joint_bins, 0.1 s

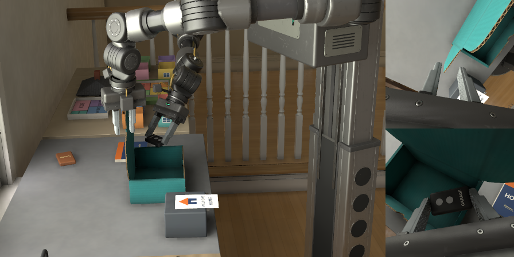R joints 19 57 -73 124 6 -53 -120, 411 -254 120, 62 21 -76, 33 -94 1, 69. L joints 91 -10 -109 57 -66 14 -115, 577 -57 249, -1 -14 -99, -100 8 0, 30. Torso joints 889. Base. Camera 1052 1465 863, -38 -85 -36, -91 42 -3

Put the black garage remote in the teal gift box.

136 122 127 123 112 136 129 136 128 128 128 128 128 128 128 69 128 128 128 128
